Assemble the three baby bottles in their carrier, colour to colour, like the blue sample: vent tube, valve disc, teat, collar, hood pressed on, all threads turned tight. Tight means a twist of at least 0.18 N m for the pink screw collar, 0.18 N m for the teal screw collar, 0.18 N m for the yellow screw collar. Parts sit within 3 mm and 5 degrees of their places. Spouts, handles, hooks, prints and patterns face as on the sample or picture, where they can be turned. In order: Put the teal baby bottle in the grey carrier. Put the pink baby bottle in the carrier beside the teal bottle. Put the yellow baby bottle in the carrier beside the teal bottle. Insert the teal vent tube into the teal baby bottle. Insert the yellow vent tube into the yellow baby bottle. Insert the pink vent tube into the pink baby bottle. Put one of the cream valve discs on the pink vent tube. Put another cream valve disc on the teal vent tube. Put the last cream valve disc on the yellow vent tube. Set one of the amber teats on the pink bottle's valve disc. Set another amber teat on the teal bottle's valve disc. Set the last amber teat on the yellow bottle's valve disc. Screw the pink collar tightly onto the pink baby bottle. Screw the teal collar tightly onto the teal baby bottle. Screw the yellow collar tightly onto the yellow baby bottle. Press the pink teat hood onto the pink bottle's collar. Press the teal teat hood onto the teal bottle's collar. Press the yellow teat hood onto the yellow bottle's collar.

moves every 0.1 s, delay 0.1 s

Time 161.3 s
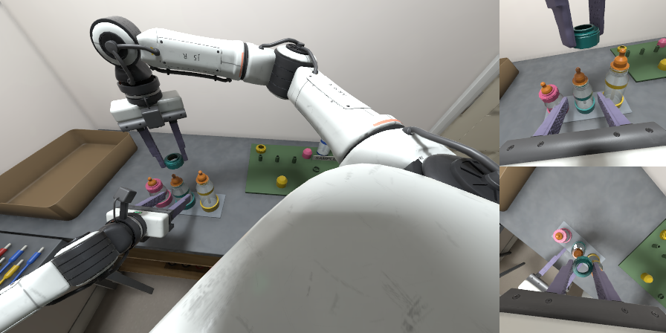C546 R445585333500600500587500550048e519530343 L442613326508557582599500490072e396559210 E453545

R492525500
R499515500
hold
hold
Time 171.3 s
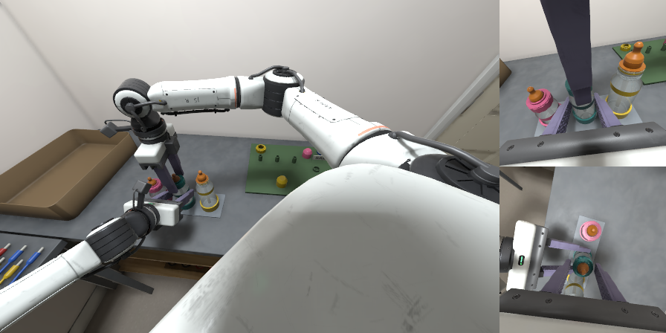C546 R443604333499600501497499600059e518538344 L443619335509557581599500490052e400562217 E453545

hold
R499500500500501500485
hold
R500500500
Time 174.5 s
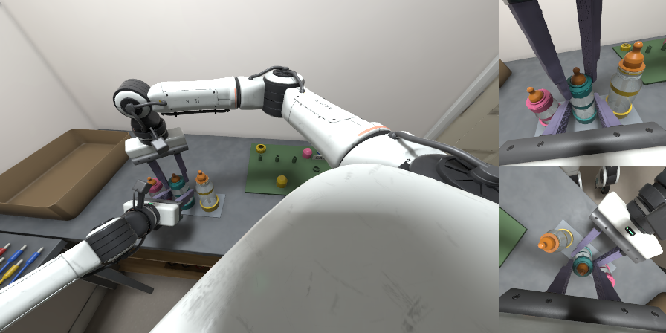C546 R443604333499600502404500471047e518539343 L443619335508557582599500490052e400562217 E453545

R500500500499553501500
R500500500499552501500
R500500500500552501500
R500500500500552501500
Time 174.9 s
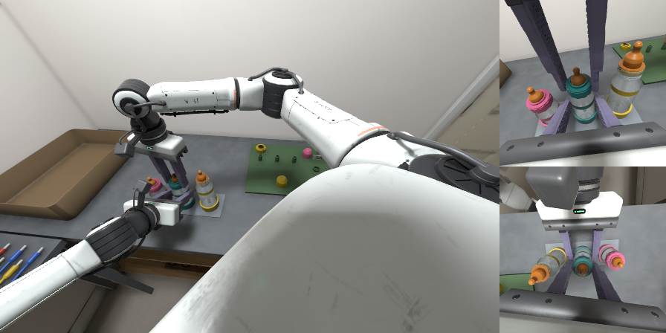C546 R443604333500600501412499547047e518540343 L443619335508557581599501489052e400562217 E453545

R499500500500552502500e503499501
R499500500500549502500
R500500500500531501500
hold
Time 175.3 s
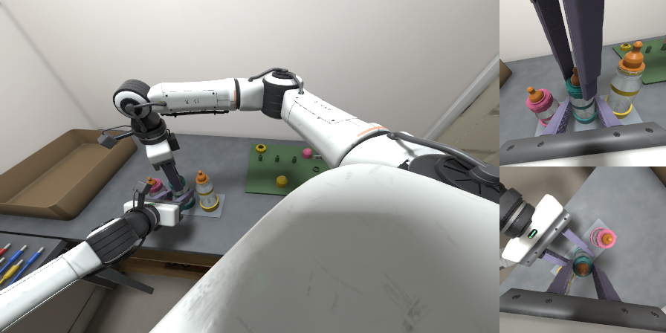C546 R443605333499600501459499591047e518540343 L443619335508557582599500490052e400563217 E453545

hold
hold
R500500500501500500512
hold
hold
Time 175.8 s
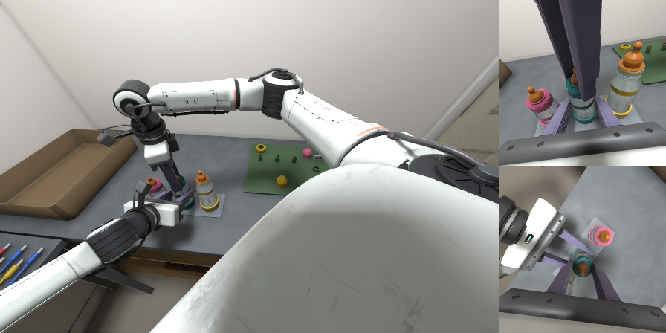C546 R443605333500600501460499592047e518540343 L443619335508557582599500490052e400563217 E453545

hold
hold
hold
hold
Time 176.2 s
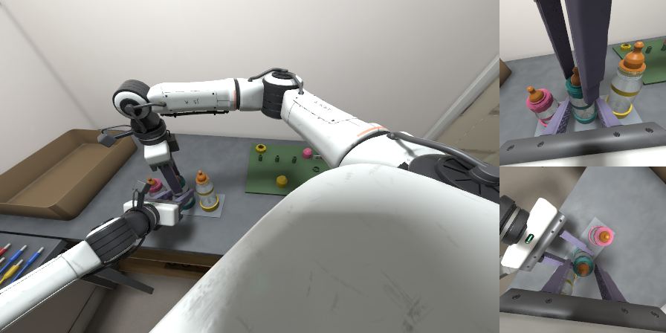C546 R443605333499600501460498592059e518540343 L443619335509557581599500490052e400562217 E453545

hold
R500500501500478500500
R500500501500456500500
R500500500500449500500
R500500499500448499500
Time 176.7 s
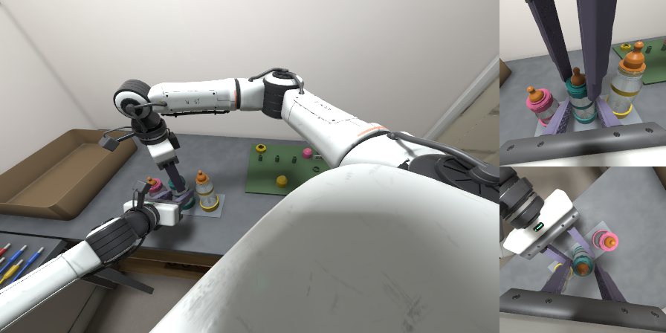C546 R443605333499600501433498574059e518540343 L443619335509557581599500490052e400562217 E453545

R500500500501448499500
R500500500501448499500
R500500500500448500500
R500500500500448500500
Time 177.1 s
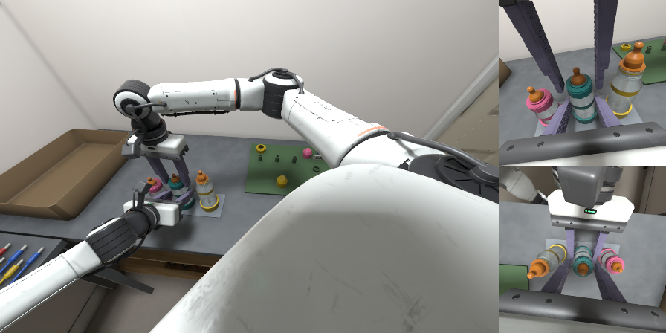C546 R443605333499600502400499506059e518540343 L443619335509557582599500490052e400562217 E453545

R500500500500448499500
R500500500501448499500e500496500
R500500500501448500500
R500500500500448500500
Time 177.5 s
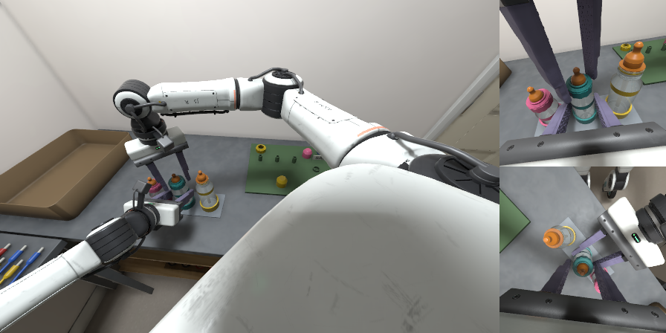C546 R443605333499600501425500433059e518539343 L443619335509557581599500490052e400562217 E453545

R500500500500448499500
R499500500500448499500
R500500500500448499500
R500500500500448500500
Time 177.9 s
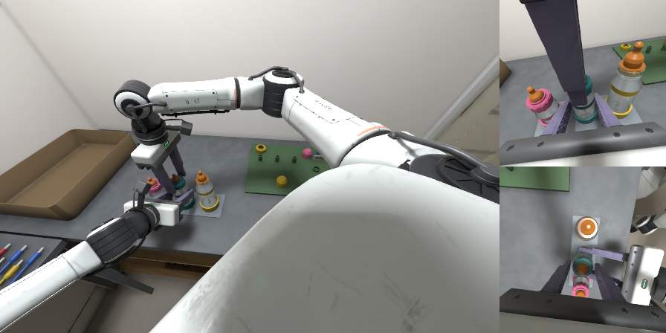C546 R443605333499600501504501400059e518539343 L443619335509557582599500490052e400562217 E453545

R500500500501447500500
R500500500501448499500
R500500500500448499500
R500500500500448499500
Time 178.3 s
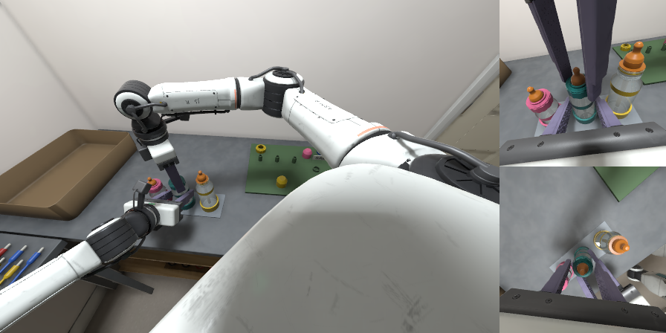C546 R443605333499600502567502426059e518539343 L443619335508557581599500490052e400562217 E453545

R500500500500448500500
R500500499500448499500
R500500500501448499500
R500500500501448500500
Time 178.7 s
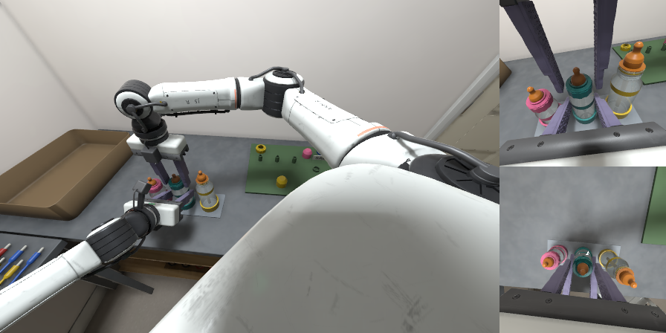C546 R443605333499600501600501505059e518539343 L443619335509557581599500490052e400562217 E453545

R500500500500448500500e501496501
R500500500500448499500
R500499500501448499500
R500499500501448499500
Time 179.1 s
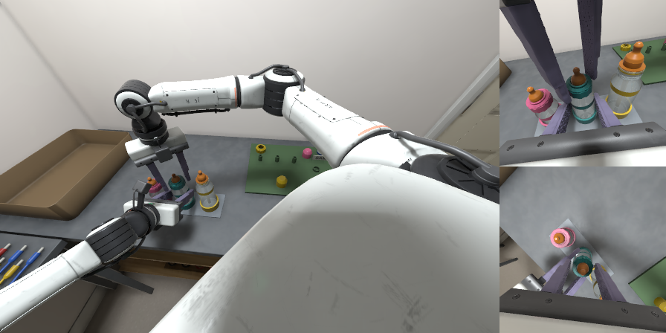C546 R443605333499600501574500567059e518538344 L443619335508557581599500490052e400562217 E453545

R500500500501448499500
R500500500500451499500
R500500500500469500500
hold
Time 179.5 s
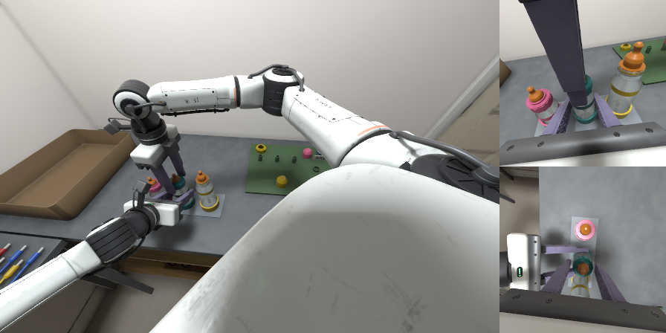C546 R443605333499600501501499600059e518538344 L443619335509557581599500490052e400562217 E453545

R500500500500499500500
hold
R500500500500500500485
hold
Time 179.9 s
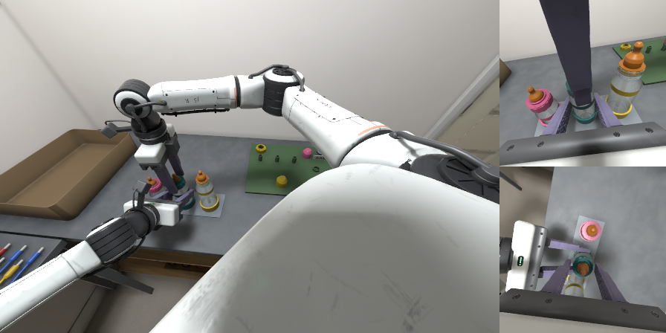C546 R443605333499600501497499600059e518538344 L443619335509557581599500490052e400562217 E453545

hold
hold
R500500500500503500500
R500500500500520500500
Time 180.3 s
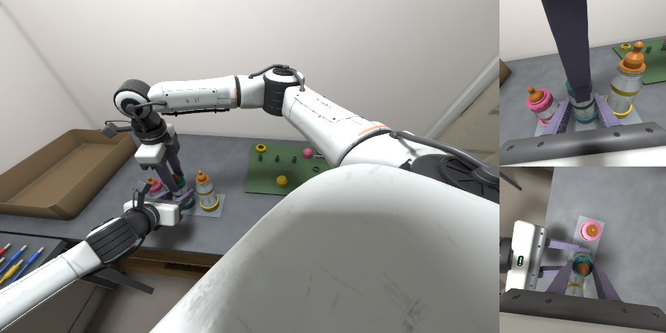C546 R443605333499600501498499600048e518538344 L443619335509557582599500490052e400562217 E453545

R500500500500537500500
R500500500500544501500
R500500500500546501500
R500501500499546501500
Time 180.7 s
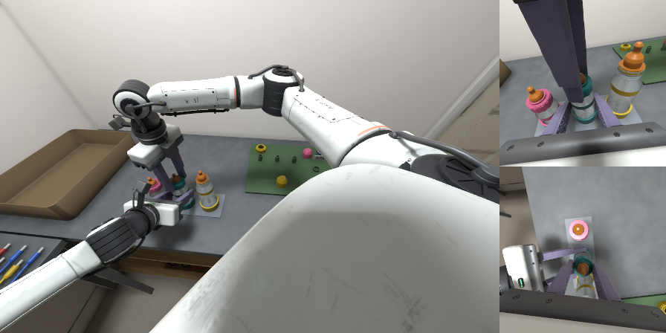C546 R443605333499600502549499587048e518538343 L443619335509557581599500490052e400562217 E453545

R500500500499546501500
R500500500499546501500
R500501500499547501500e501497501
R500500500499547501500
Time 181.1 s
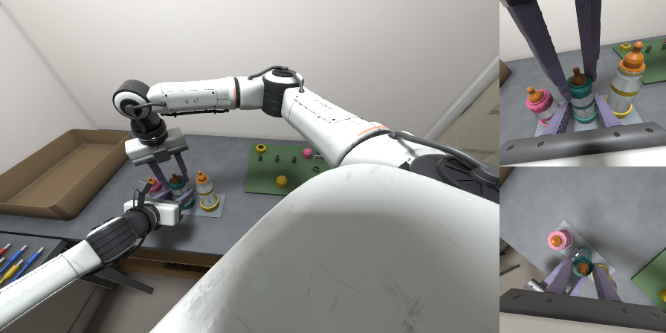C546 R443605333500600502594500535048e518538343 L443619335508558581599500489052e400562218 E453545

R500500500500545501500
R499500500500541502500
R499500500500537502500
R500500500500535502500
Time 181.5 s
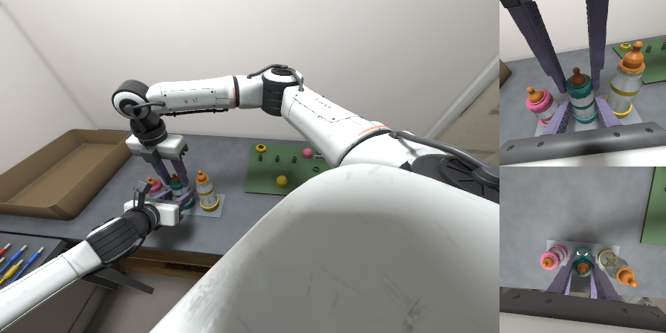C546 R443605333500600502596501471048e518538343 L443619335508557582599500489052e400562217 E453545

R500500500500533501500
R500500500499521500500
hold
R500500500500503501500
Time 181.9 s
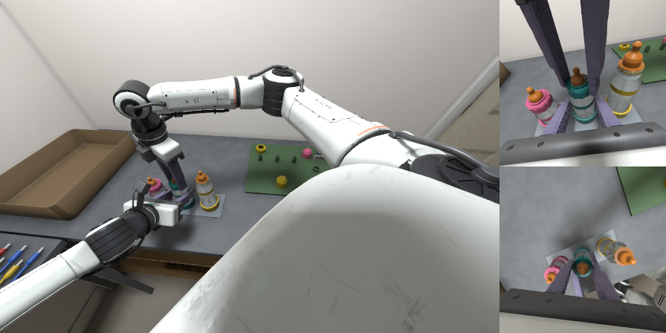C546 R443605333500600501580501440048e518538343 L444619335510557581599500488052e400562217 E453545

hold
hold
hold
R499500501500501500515 L499500500500498500520
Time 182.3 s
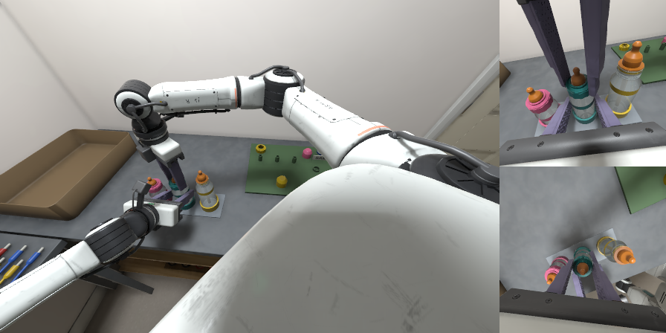C546 R443605333499600501579501439047e518538344 L444619335510557581599500488052e400562217 E453545

hold
L500500500
hold
hold
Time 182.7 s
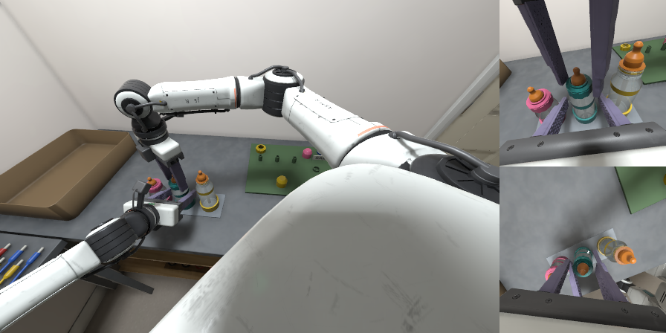C546 R443605333499600501579501438062e518538343 L443619335508557582599500490072e400562217 E453545

hold
hold
hold
R501491499500500500504 L499494493
R501480500 L499488484
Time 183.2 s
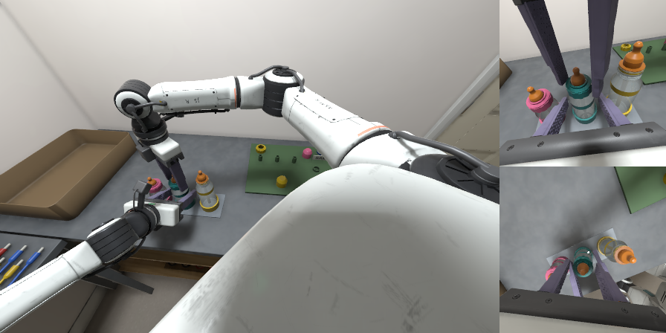C546 R443605333499600501579501438062e518538343 L443619335508557582599500490072e400563217 E453545

R501468501 L499482475
R503462503500499500500 L503480470
R512468512500496500500 L516482476
R522482522500492499500 L531487486
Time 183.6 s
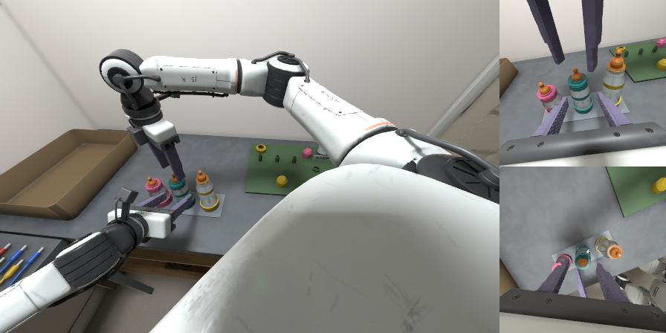C546 R444590334498600501579502439066e519533344 L444611324508557582600500490072e396560210 E453545

R531497531500489499500 L542493494
R535508535500488500500 L543496498
R536515536500488500500 L532501504
R536518536500487499500 L517505509
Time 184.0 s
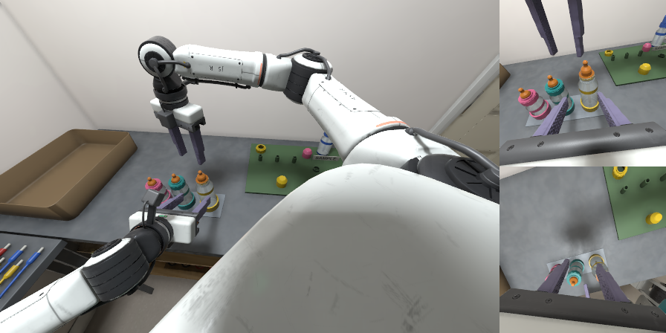C546 R459591350498600501589502455066e535534348 L462608322508557582599500490072e401564217 E453545

R536519536500487499500 L507505507
R535518536500487500500
R535518536500488500500
R535518535500488499500
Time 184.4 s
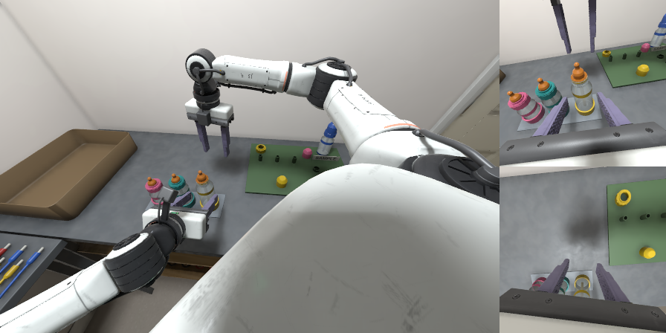C546 R475599366499600500596502473066e549537349 L464609324508557582599500490072e402565219 E453545

R535518535500487499500e524503498
R535518536501487500500e521501498
R535518536501487500500
R536518536500487500500
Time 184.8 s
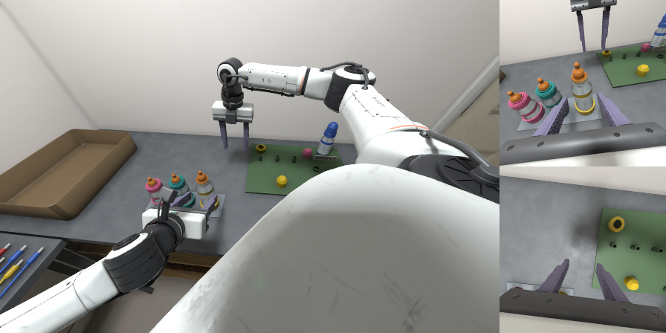C546 R490607381499600500600501492066e558539348 L464609324508557582599500490072e402565219 E453545

R536518536500488499500
R535518535501488499500
R534519534501488500500
R531519532501488500500
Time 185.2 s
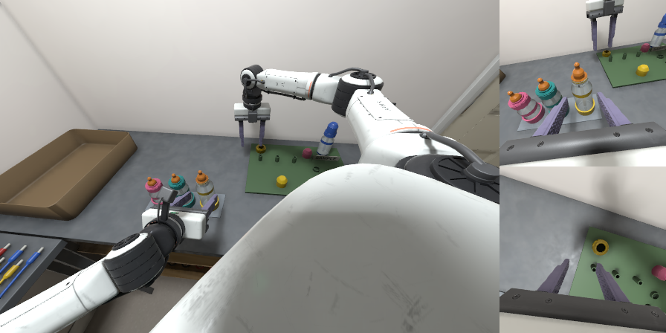C546 R506615397499600500599501511066e562542347 L464609324508557582599500490072e402565219 E453545

R523516525501491500500
R515512516501494500500
R507507507
hold
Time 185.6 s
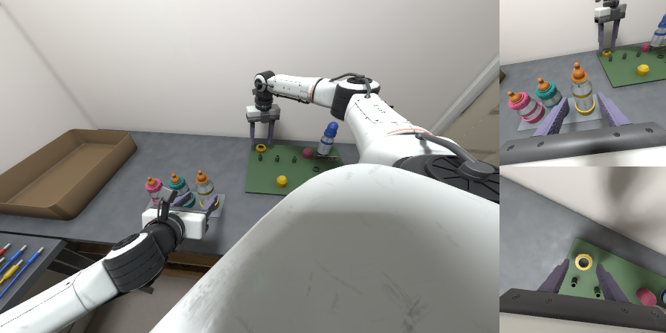C546 R513621405499600500598501520066e561544347 L464609324508557582599500490072e402565219 E453545

R500500500500500499500
hold
hold
hold
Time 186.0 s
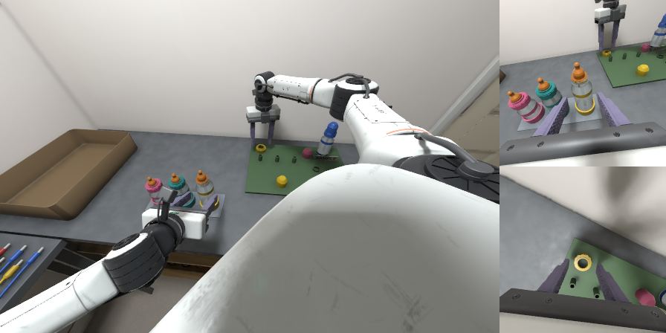C546 R513621405500600500598500520066e561544347 L464609324508557582599500490072e402565219 E453545

R500508500
R500517500
R500520500
R500516500
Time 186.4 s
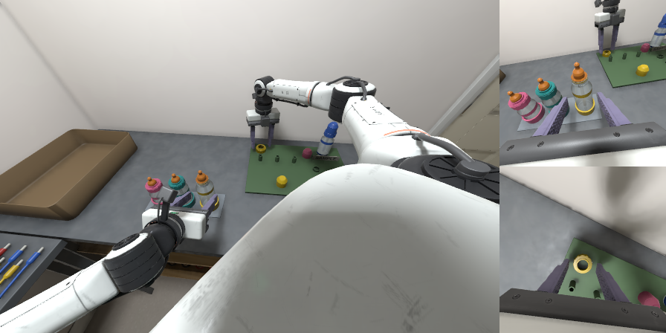C546 R513626405500600500598500520066e560546347 L464609324508557582599500490072e402565219 E453545

R499509500
hold
R500500500
hold
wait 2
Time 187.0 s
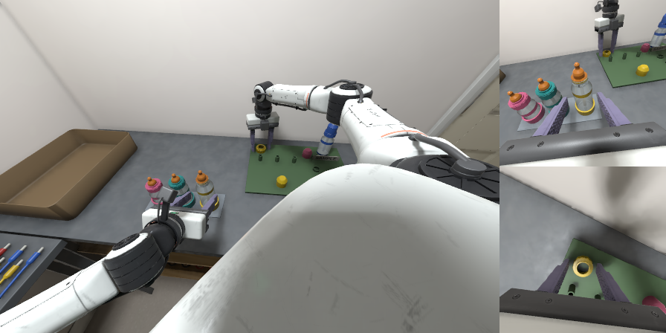C546 R513629405500600500598500520066e559547347 L464609324508557582599500490072e402565219 E453545

R500500500500500500478
hold
hold
hold
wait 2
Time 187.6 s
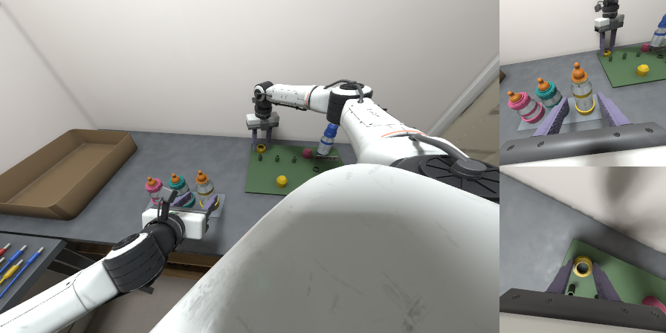C546 R513629405500600500598500520048e559547347 L464609324508557582599500490072e402565219 E453545

R500500500500500500496
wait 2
R499490499
R497480495500499500500
R489472483500498500500
R481469471500496500500
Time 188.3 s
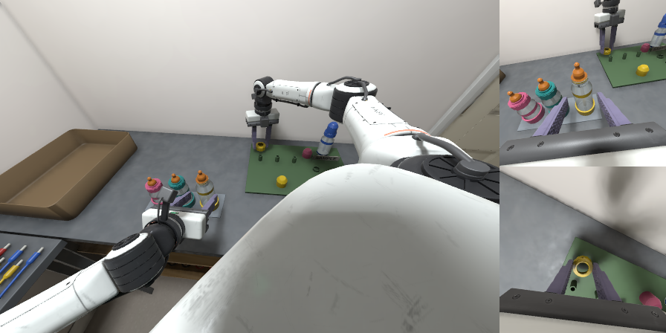C546 R512623403500600501598500521048e561545347 L464609324508557582599500490072e402565219 E453545

R476470463500495500500
R473474459499495500500
R472477458499494500500e501492500
R472477458499494500500e496489502
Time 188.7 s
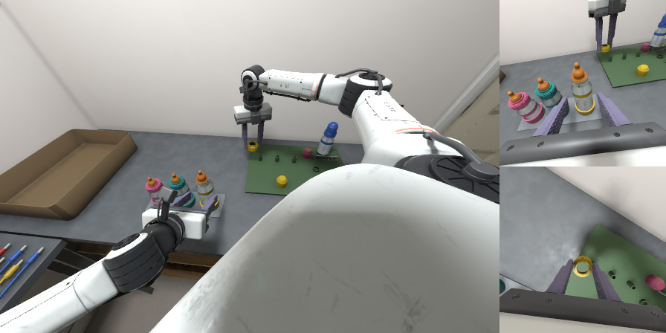C546 R500610384500600502595500530048e565540346 L464609324508557582599500490072e402565219 E453545

R472476457498494500500e492491502
R471476457498494500500
R471476458499494500500
R472476458500494500500
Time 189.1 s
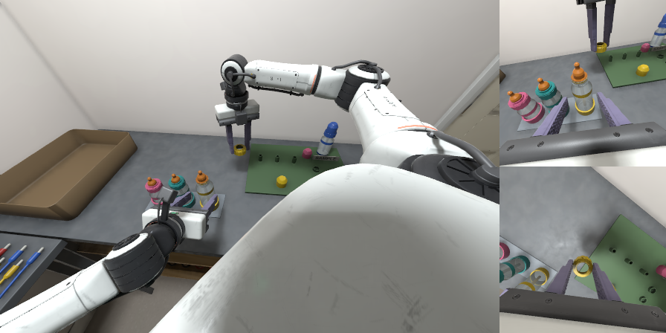C546 R489600368500600501593500537048e563537347 L464609324508557582599500490072e402565219 E453545

R472477457499495500500
R472477457499495500500
R471476458499494500500
R472476459499494500500
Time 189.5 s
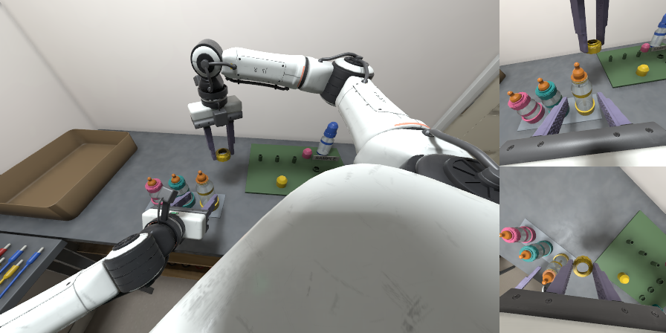C546 R476589347500600501589500546048e550533348 L464609324508557582599500490072e402565219 E453545

R474480460499494500500e469486499
R476486464500495501500e472489498
R483498475500497501500e482498499
R491508486e489502499
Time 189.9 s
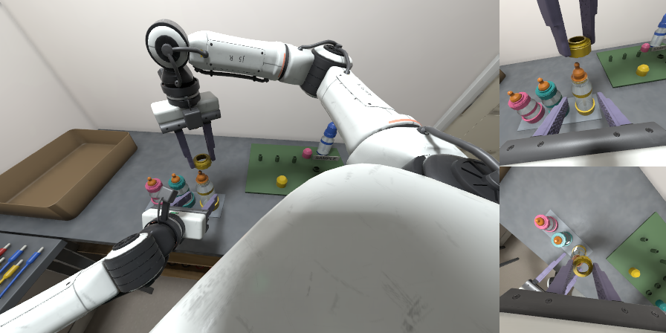C546 R466583332499600501585500552048e538530348 L464609324508557582599500490072e403565219 E453545

R497508494499499500500
R499503498
hold
R500500501
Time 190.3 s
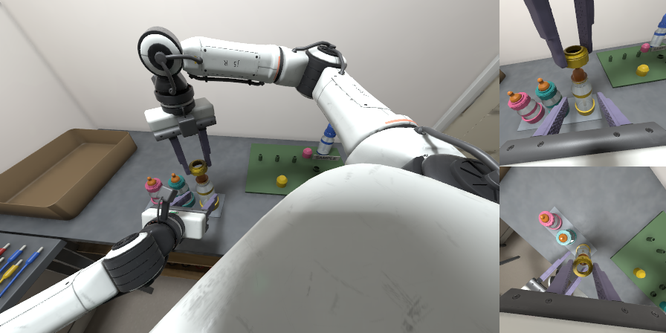C546 R465584330499600500585501553048e537530348 L464609324508557582599500490072e402565219 E453545

hold
hold
hold
R500506501501500500500 L500504505
R500513501 L501508511
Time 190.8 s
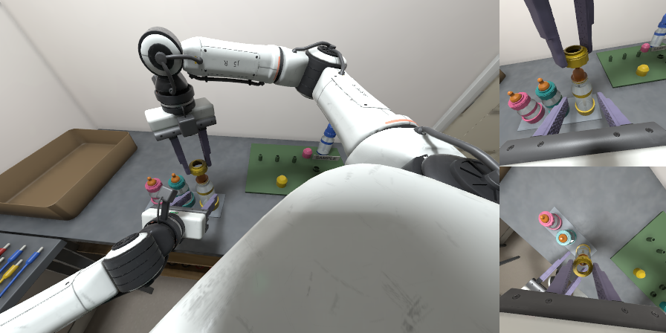C546 R465585330499600500585501553048e537530348 L464609324508557582599500490072e403565220 E453545

R501519501501500501500 L503511516
R501521501 L503513518
R500518500 L502511515
R499513500 L501507511
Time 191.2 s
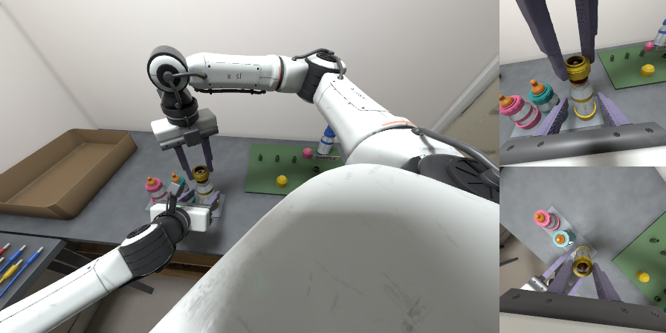C546 R465593331499600501585500553048e538534348 L465614331508557582599500490072e406567224 E453545

R500510500 L500504505
R500508500 L501501501
R500505500
hold
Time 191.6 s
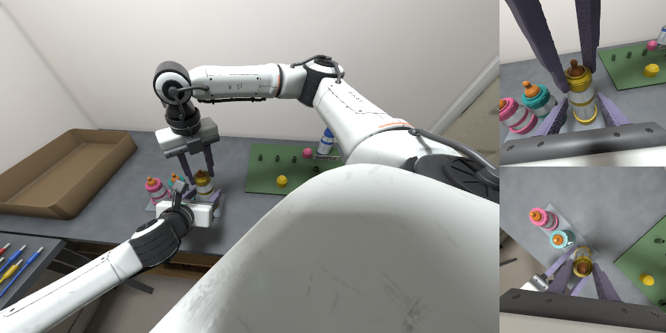C546 R465597331499600501585501553048e539535348 L465615333508557582599500490072e407567225 E453545

hold
L500500500500500499474
hold
hold
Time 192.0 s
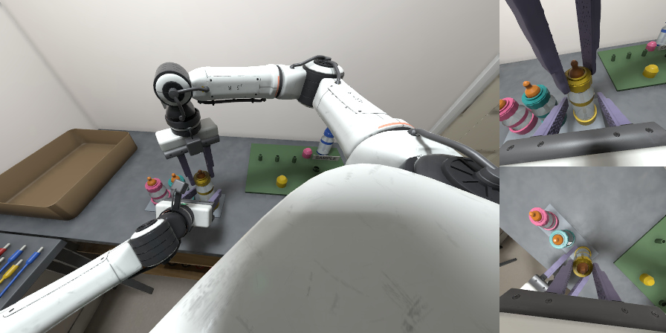C546 R465597331498600502585500553048e539535348 L465615333509557582599500490072e407567225 E453545

hold
hold
hold
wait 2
R500501500500522500500
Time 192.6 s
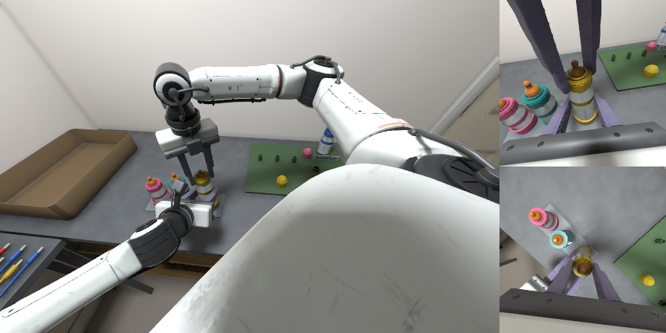C546 R465597331499600502585500553048e539535348 L465615333509557582599499490052e407568225 E453545

R500502500500544501500
R500502500499552501500
R500501500499553501500
R500501500499553501500e501498500
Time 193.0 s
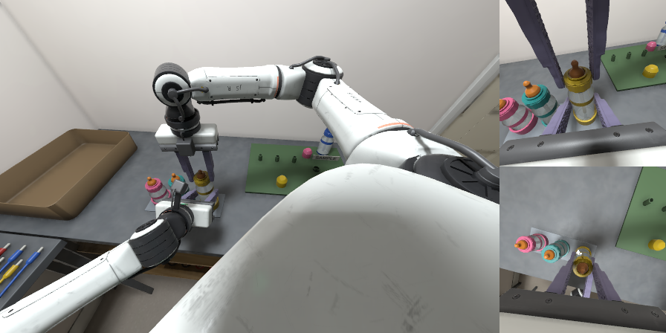C546 R465597331499600502600501494048e538535348 L465615333509557582599500490052e407568225 E453545

R499501500499553502500
R499501500500553502500
R499501500500553502500
R499501500500553502500
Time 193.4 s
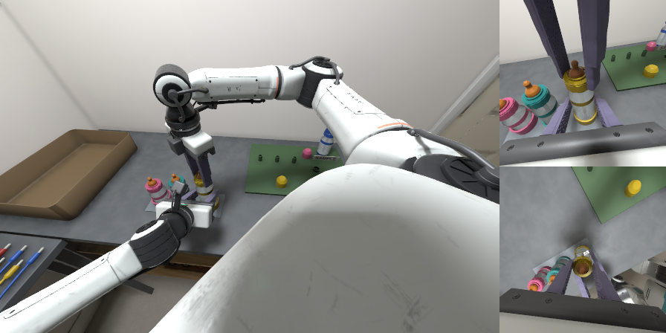C546 R465597331499600501566501424048e538536348 L465616333509557582599500490052e407568224 E453545

R500501501500553501500e502496500
R500501501500552501500
R500501501500552501500
R500501500500553501500
